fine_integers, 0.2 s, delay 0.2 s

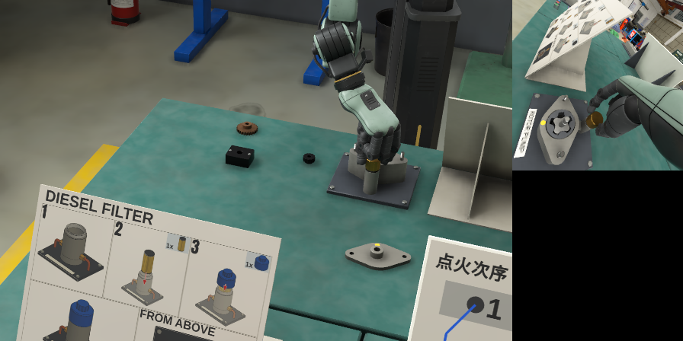R 42 447 96, 0 0 -100, -66 75 0, 3, tips 1 40 148, 39 70 149, 8 54 84, -13 51 75. Base. Camera 312 1957 1099, -1 -82 -57, -100 0 2
4215,44714,9585,-11140,29354,35,324,108,3981,14847,3873,6995,14928,846,5435,8361,-1346,5092,7507,0,0,0

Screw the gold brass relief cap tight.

4209,44732,9589,-11138,29357,41,0,1501,4787,14739,3071,6136,14670,845,5433,8285,-1344,5091,7517,3,-1,-4
